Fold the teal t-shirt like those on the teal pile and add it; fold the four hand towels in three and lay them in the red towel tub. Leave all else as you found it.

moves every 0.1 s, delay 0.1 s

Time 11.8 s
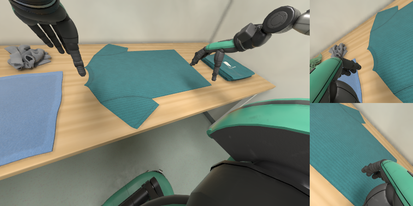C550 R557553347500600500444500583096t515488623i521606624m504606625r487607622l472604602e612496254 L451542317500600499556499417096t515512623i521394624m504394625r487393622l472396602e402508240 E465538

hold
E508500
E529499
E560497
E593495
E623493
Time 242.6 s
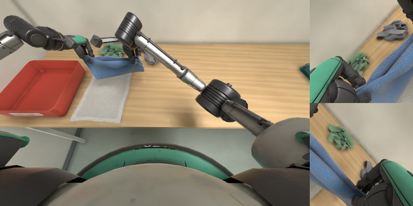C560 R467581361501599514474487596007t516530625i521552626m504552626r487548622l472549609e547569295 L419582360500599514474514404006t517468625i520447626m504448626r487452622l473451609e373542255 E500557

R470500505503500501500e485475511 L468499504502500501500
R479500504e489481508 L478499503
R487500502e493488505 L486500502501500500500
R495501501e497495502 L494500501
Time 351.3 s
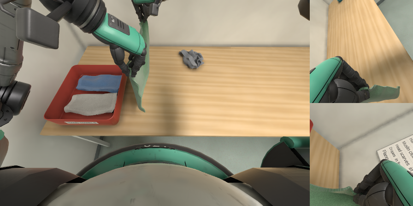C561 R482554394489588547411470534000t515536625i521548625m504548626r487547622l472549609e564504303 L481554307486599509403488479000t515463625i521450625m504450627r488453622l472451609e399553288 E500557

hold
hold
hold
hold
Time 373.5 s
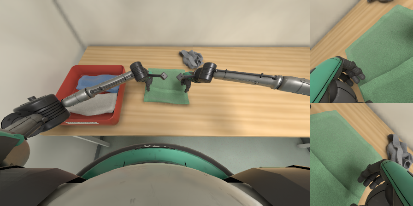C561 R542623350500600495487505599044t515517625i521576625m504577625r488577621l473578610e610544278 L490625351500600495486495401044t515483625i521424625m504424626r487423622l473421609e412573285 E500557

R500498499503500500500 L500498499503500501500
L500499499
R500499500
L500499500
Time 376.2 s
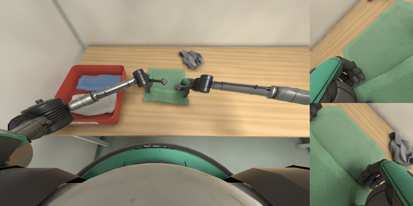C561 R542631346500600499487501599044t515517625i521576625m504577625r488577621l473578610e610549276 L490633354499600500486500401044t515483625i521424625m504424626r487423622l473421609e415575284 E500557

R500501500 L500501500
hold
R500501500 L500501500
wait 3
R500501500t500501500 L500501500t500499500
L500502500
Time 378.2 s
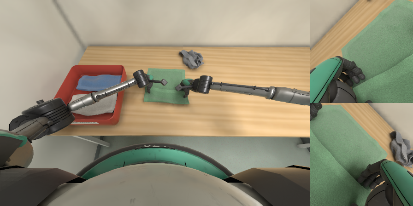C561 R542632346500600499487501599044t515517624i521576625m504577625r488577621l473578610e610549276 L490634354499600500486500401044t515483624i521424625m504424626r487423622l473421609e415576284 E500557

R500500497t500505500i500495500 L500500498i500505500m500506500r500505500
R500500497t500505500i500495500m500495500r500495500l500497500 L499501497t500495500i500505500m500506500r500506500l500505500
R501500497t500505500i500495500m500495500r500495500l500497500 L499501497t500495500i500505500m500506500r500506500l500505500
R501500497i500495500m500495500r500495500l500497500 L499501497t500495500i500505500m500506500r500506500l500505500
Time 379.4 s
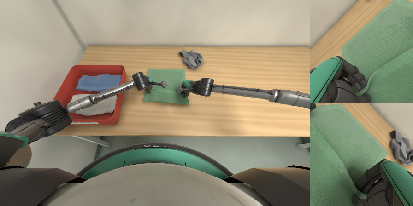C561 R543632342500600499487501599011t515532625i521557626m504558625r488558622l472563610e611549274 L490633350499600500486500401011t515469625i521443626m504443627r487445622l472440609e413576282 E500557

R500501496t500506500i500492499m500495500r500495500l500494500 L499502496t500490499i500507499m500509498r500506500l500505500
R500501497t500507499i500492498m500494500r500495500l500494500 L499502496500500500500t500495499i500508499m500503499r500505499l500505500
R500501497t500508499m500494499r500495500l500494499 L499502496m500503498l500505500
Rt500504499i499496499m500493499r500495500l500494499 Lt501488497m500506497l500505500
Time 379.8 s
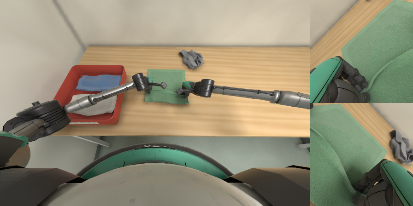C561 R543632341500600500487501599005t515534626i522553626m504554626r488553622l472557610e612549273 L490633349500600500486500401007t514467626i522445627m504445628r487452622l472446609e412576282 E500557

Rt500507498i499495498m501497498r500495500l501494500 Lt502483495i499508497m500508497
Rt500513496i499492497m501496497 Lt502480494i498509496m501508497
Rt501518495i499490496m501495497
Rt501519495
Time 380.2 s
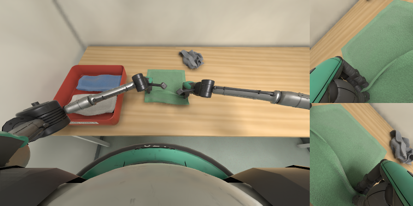C560 R543632341500600499487501599004t515533626i521551626m504553626r488547622l472550610e612549273 L490633349500600500486500401002t514465625i522445627m503449626r487453621l472451609e412576282 E500557

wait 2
Rt501518494i499491497m500493497
hold
R501500501 L499501500
R500498502 L499499501
R500495503 L499496502
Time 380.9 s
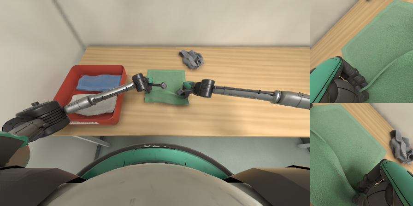C560 R543631341500600499487501599002t516534626i522550626m503553626r488547622l473549610e612549273 L490633349500600500486500401001t513463625i521445626m504450625r487453621l472451609e412576282 E500557

R500493504e500494503 L500494503
R500492505 L500492504
R500492504 L500492503
R500493503 L500493502
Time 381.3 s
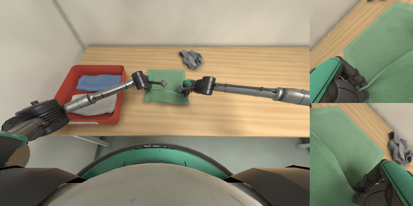C561 R543629342500600499487501599002t516534626i522550626m503553626r488547622l473549610e612547274 L489631350499600500486500401000t514462625i521446626m504450626r487453621l472451609e412575282 E500557

R500494502 L500495502
L500497501
hold
R500500500
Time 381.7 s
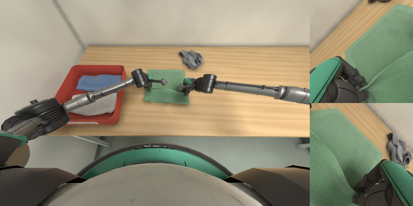C561 R543627343500600499487501599002t516534626i522550626m503553626r488547622l473549610e612546274 L490629350499600500486500401000t514462625i521446626m504450626r487453621l472451609e412575283 E500557

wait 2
R500499501499500500500 L499499501499500500500
R500499503497500500500 L499498503497500500500
R500498507494500500500 L500497507494500500500
R501497510491500500500 L500497510491500500500
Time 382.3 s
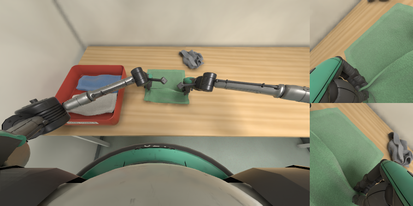C561 R543627344500600495487505599002t516534626i522550626m503553626r488547622l473549610e611546276 L489628352499600496486496401000t514462625i521446626m504450626r487453621l472451609e413574284 E500557

R501496513489500500500 L499496512489500500500
R500498514488500500500 L498497513487500500500
R500499514487500500500 L499498514487500500500
R500500514487500500500 L499500514487500500500
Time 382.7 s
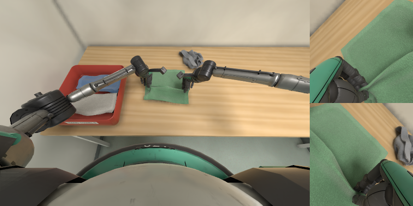C561 R543626349500597478487522597002t516534626i522550625m503552626r488547622l473549610e606544282 L489627356499598478486478403000t514462625i521446626m504450626r487453621l472451609e419571290 E500557

R501501514487500500500 L498502513487500500500
R501503513487500500500 L498503513487500499500
R501505512488500500500 L499505512488500500500
R501505511490500500500 L499504511490500500500
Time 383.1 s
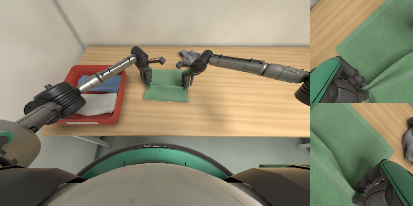C561 R543627353500592462487538592002t515534626i522550625m503552626r488547622l473549610e601545287 L489628360500592462486462409000t514462625i521446626m504450625r487453621l472451609e425568294 E500557

R500504507493500499500 L499503507493500500500
R500502504496500499500 L499502504496500500500
R500501501498500500500
R501500500
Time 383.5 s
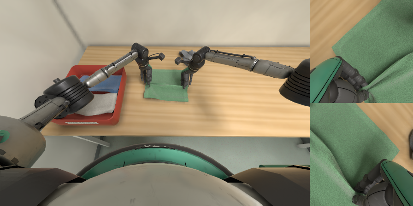C561 R543628356500588453487547587002t515534626i522550625m503552626r488547622l473549610e595546292 L488630363500588453486454413000t514462625i521446626m504450625r487453621l472451609e433566297 E500557

L500500499500500500500
hold
Ri498492497m501495498r500501500 L499500500t502486495i500509497
R500499500502500500500t500510497i499500500m501502499r499508501l499505501 L499499501502500500500t502494498i500502499m500496500r499493502l498494501
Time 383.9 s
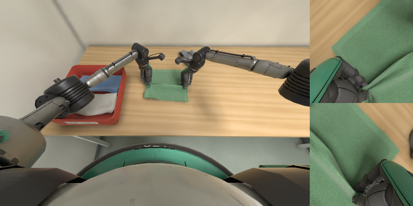C561 R543628356500588453487547587002t515534626i522550625m503552626r488547622l473549610e595546292 L488630363500588453486454413000t514462625i521446626m504450625r487453621l472451609e433566297 E500557

R500499500505500500500t500495498i500515501m500515500r499519501l497520501 L499499501505500500500t501509500i500487501m500485501r499483502l498484502
R500498500508500500500t500484499i500524500m500520500r499527500l499527500 L500498500508500500500t500519500i500480500m500473502r500474501l500475500
R500498499509500500500t499481499i499522499m500516499r500521499l500519500e511494493 L500497499510500500500t500522500i500482499m500479500r501481500l502477499
R500497498510500500500t500487500i499516499m501512499r501511499l501509499 L500497498510500500500t500514500i500488499m500488499r502492498e483503494
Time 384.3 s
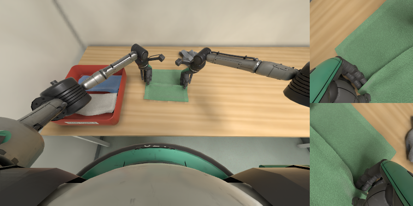C561 R543628356500592460487539591027t515525625i522567626m504568626r487569622l471570611e597546290 L488629363500592461486461409027t515474625i521432627m504430627r486432623l471431611e430567296 E500557

R500497498511500500500t500495500i499506500r501505499l501506499 L500498498510500500500r501494499
R500496498511500500500i500502500 L500496498511500500500r500495499
R499496498510500500500m500501500 L500496497510500500500
R499495497509500500500 L500495497509500500500
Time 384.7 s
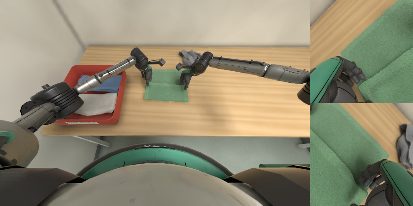C561 R543626356500597476487523596045t515517625i521577626m504577625r488577621l472579609e603544286 L488628363500597477485477404044t515483625i521424626m504424626r488423622l472422610e422569292 E500557

R500495497508500500500 L500495498508500500500
R500495498508500500500 L500495498508500500500
R500495499507500500500 L499496498507500500500
R500495498506500500500 L500495498506500500500
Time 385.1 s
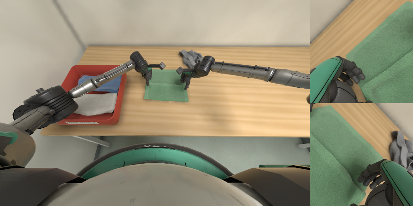C561 R543625356500599487487513598045t515517625i521577626m504577625r488577621l472579609e605544283 L488626363500599487486487402044t515483625i521424626m504424626r487423621l472422610e419570291 E500557

R500495498506500500500 L500494498506500500500
R500496498506500500500 L501495498506500500500
R500496498506500500500 L500496498506500500500
R500496498505500500500 L500496498505500500500
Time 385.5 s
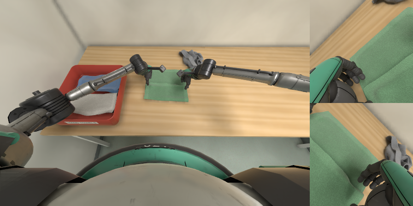C561 R543623355500600496487504599045t515517625i521577626m504577625r488577621l472579609e608544281 L489624362500600496485496401044t515483625i521424626m504424626r487423621l472422610e417571289 E500557

R500497499503500500500 L499497499503500500500
R500498499
L500500500
hold
R500500500
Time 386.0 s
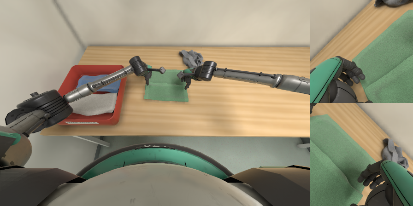C561 R543622355500600499487501599045t515517625i521577626m504577625r488577621l472579609e609544279 L488624362500600500485500401044t515483625i521424626m504424626r487423621l472422610e415571288 E500557

R500500501 L500499500
R500499505 L500498504
R500497510 L501497509
R501496521 L502496518
R502495532e487496516 L504495527e515491513
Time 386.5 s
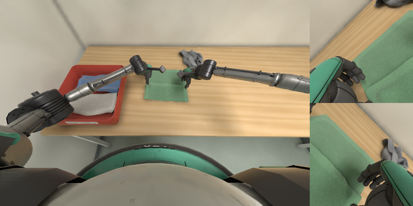C561 R543621358500600499487501599045t515517625i521577626m504577625r488577621l472579609e607544281 L489623365500600500485500401044t515483625i521424626m504424626r487423621l472422610e417570290 E500557

R502495541501500500500e482496520 L505495535
R502497546 L505496539
R502500548 L505499540
R502501547 L505502540
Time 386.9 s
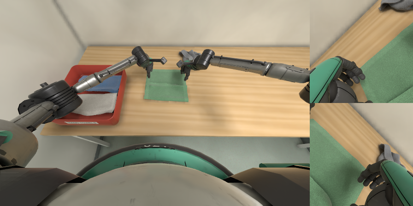C561 R544620375500600499487501599045t515517625i521577626m504577625r488577621l472579609e598544290 L491621379500600499485499401044t515483625i521424626m504424626r487423621l472422610e428566296 E500557

R502504542 L504504536
R502505536 L504505531
R502505526 L503505522
R501504516 L502503513
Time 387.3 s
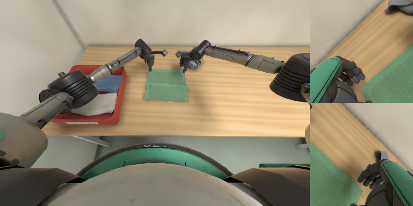C561 R545621391500600499487501599045t515517625i521577626m504577625r488577621l472579609e588546296 L492623392500600499485499401044t515483625i521424626m504424626r487423621l472422610e440562300 E500557

L501501506
R500500502
hold
hold
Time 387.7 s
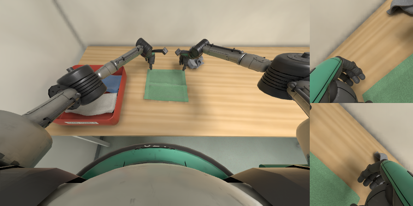C561 R545622395500600500487500599045t515517625i521577626m504577625r488577621l472579609e584548298 L493624396500600500485500401044t515483625i521424626m504424626r487423621l472422610e445559301 E500557

R500502500 L499503500
R501505500 L499506499
R500510500 L500511499
R500513500 L500515500
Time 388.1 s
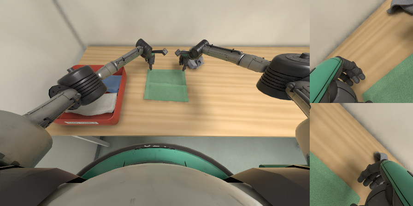C561 R545624395500600500487500599045t515517625i521577626m504577625r488577621l472579609e583549298 L493625396500600500485500401044t515483625i521424626m504424626r487423621l472421610e446560301 E500557

R500516500e492505502 L500517500
R501516501 L501517499
R500511501 L500513499
R500507500 L500508500
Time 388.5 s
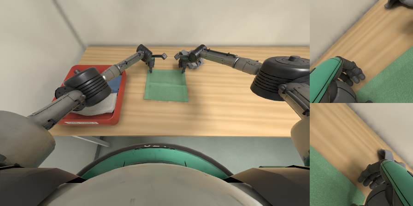C561 R545631395500600500487500599045t515517625i521577626m504577625r488577621l472579609e579551299 L493633396500600500485500401044t515483625i521424626m504424626r487423621l472422610e451561300 E500557

hold
hold
R500500500
hold
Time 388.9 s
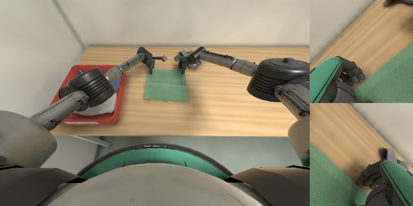C561 R545632396500600500487500599045t515517625i521577626m504577625r488577621l472579609e579552299 L493634396500600500485500401044t515483625i521424626m504424626r487423621l472422610e452561300 E500557

L500500500
R500501499 L500501500
R500502499 L500502499
L500502499
Lt500499500
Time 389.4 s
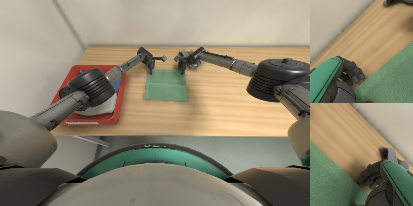C561 R545632396500600500487500599045t515517625i521577626m504577625r488577621l472579609e579552299 L493634396500600500485500401044t515483625i521424626m504424626r487423621l472421610e452561300 E500557

Rt500501500
hold
Rt500504500i500496500m500497500r500498500l500498500 Lt500496500i500504500m500503500r500503500l500502500
R500501499t500506500i500494500m500495500r500496500l500496500 L499501499t500494500i500506500m500506500r500505500l500504500
R501501498i500494500r500496500l500496500 L499501498i500506500r500505500
R501501497t500505500i500494500m500495500r500496500l501495500 L499501497t501495500i500506500m500506500r500505500l500504500e490502500
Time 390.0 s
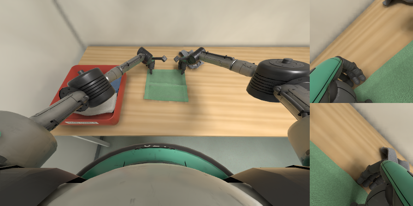C561 R545633395500600500487500599035t515521625i521571626m504572625r488574621l472576609e579552299 L493634396500600500485500401035t515479625i521429626m504429626r487427621l472425610e451561300 E500557

R501500497t500505500i500494500m500495500r500496500l501495500 L500501497t500495500i500506500m500506500r500505500l500504500e490501500
R500500497t499505500i500494500m500495500r500496500l500495500 L499501497t501495500i500506500m500506500r500505500l500504500e491502500
R500500497t500505500i500494500m500495500r500496500l500496500 L500501497t500495500i500507500m500506500r500505500l500505500e493503499
R500501497t500505500i500494500m500495500r500496500l500495500 L499501497t500494500i500507500m500506500r500505500l500505500e494503498
